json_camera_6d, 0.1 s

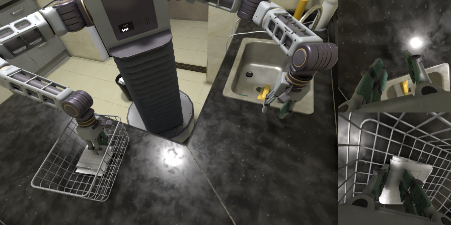R -289 149 732, 9 78 62, -22 63 -75, 35. L 400 -15 651, 5 58 81, -91 -32 28, 50. Camera 1408, -14 -60 -78
{"right": {"position": [-0.289, 0.149, 0.732], "rotation": [0.971, 0.065, -0.228, -0.218, 0.627, -0.748], "gripper": 0.035}, "left": {"position": [0.400, -0.015, 0.651], "rotation": [-0.419, 0.751, -0.511, -0.907, -0.317, 0.277], "gripper": 0.050}}

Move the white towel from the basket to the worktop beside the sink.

{"right": {"position": [-0.290, 0.147, 0.731], "rotation": [0.971, 0.065, -0.228, -0.218, 0.627, -0.748], "gripper": 0.035}, "left": {"position": [0.400, -0.015, 0.651], "rotation": [-0.419, 0.750, -0.512, -0.907, -0.318, 0.276], "gripper": 0.050}}
